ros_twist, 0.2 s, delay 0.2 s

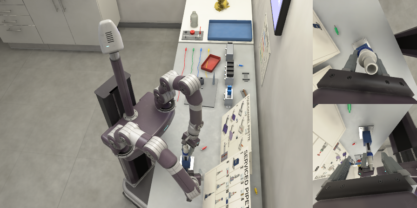R 418 -55 225, -48 58 -66, -77 -64 -1, 94. L 302 72 162, -6 -34 -94, -99 15 0, 42. Base. Camera 866 -647 1707, -47 44 -76, 76 64 -10

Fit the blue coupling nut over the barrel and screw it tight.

right_twist: {linear: {x: 0.000, y: 0.000, z: 0.000}, angular: {x: 0.00, y: 0.00, z: 0.00}}
right_gripper: {position: 0.094}
left_twist: {linear: {x: 0.011, y: -0.009, z: 0.000}, angular: {x: -0.01, y: 0.00, z: -1.56}}
left_gripper: {position: 0.032}
cmd_vel: {linear: {x: 0.000, y: 0.000}, angular: {z: 0.00}}
